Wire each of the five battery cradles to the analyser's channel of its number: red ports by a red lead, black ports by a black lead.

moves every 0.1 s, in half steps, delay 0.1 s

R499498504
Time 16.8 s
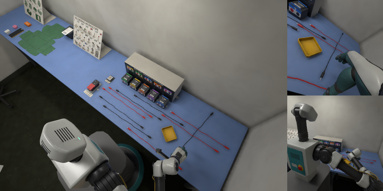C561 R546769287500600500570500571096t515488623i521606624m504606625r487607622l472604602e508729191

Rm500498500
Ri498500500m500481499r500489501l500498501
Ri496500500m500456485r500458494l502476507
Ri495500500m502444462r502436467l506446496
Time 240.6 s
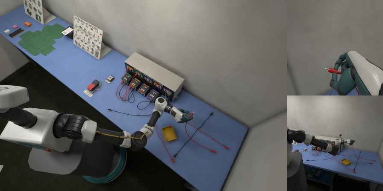C561 R573728338597521489502448415001t518535606i520556607m506545563r490542556l478542551e483721298

R548390456485518469500
R530386467487518469500
R507380483487518467500
R474390508490516466500
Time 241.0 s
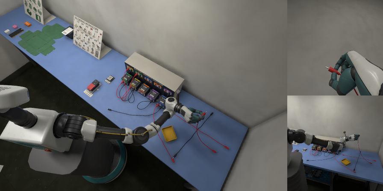C561 R582702330596494474476442423000t520535606i519556608m506545563r490543555l478542550e487715306

R442404532488512463500
R419428555487506467500
R407448569489500472500
R403460579492494478500t500515492
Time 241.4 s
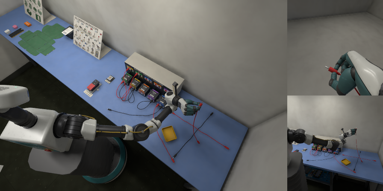C561 R568686339591471471459443429000t520535606i519556608m506545563r490543555l478542550e487715310

R402466582492488486500
R402464582495484491500
R401466576499482496500
R394464573504482501500
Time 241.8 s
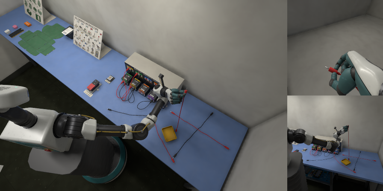C561 R549679356591464480462444427000t519535606i519556608m506545563r490543555l478542550e484720312

R389466564509480508500
R383466555516478515500
R378466546523474522500
R375466541527468529500
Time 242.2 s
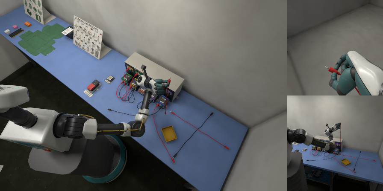C561 R529673366595472489475448418000t519535606i519556608m506545563r490543555l478542550e480725318

R382466538526462535500
R390468538526454539500
R398468539522448538500
R413468536519450532500
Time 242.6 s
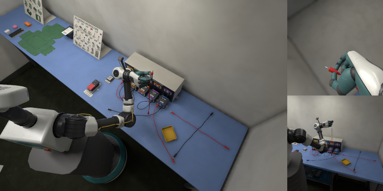C561 R504668377598501518518465408000t519535606i519556608m506545563r490543555l478542550e459738343

R425470532514454525500
R448476521510466514500
R474488508505484505500
hold
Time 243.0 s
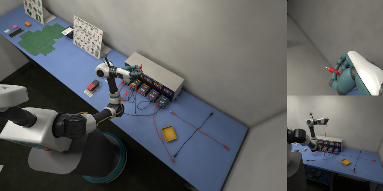C561 R492664382590510541543475413000t519535606i519556608m506545563r490543555l478542550e445739355

hold
hold
R494496499
hold
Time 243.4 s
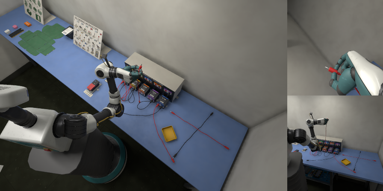C561 R493664382590510542543475413000t519535606i519556608m506545563r490543555l478542550e444739356

hold
hold
B502505493
B506515479
